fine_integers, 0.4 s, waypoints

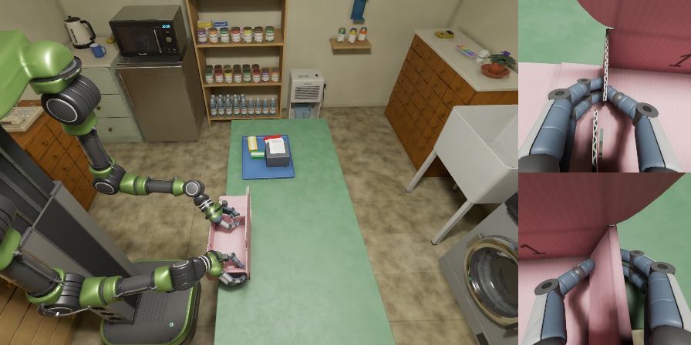R 563 -96 877, 77 -2 -64, 0 -100 4, 28, tips 0 -22 143, 12 23 146, -12 23 146. L 539 128 866, 76 -1 -65, -1 -100 0, 0, tips 0 5 144, 12 -8 145, -12 -8 148. Base. Camera 643 -488 1870, 0 67 -74, 100 -1 -1
56337,-9600,87750,28094,312,13233,2761,0,-2186,14321,1152,2313,14588,-1152,2257,14593,53862,12814,86624,28484,-198,13177,0,0,544,14430,1152,-831,14498,-1151,-784,14769,0,0,0

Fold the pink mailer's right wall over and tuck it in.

56357,-9530,87480,28537,2,13315,774,0,-484,13685,1151,-97,13672,-1152,156,13765,53977,12753,85413,28377,-258,13266,0,0,-2161,12740,1152,1223,13621,-1152,1830,13325,2,9,3
